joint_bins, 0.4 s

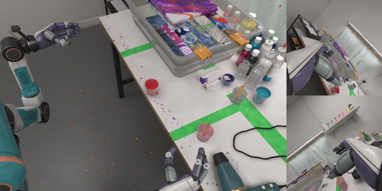R joints 24 20 -4 137 16 -42 84, 563 -134 996, 63 78 0, 72 -58 37, 65, tips 15 7 122, 21 87 123, 4 87 123, -12 88 120, -28 90 104. L joints 22 31 65 140 64 -87 85, 403 446 1052, 84 -53 -3, -53 -84 4, 88, tips 15 4 122, 21 -99 120, 4 -99 123, -12 -99 120, -28 -97 101. Torso joints 219. Camera 350 -302 1591, 25 54 -80, 90 -43 -1

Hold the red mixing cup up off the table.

148 155 111 94 163 142 117 113 128 133 128 128 119 128 128 121 128 128 121 128 128 121 130 119 125 82 130 93 137 118 238 128 128 128 128 129 129 128 128 128 128 128 128 128 128 128 128
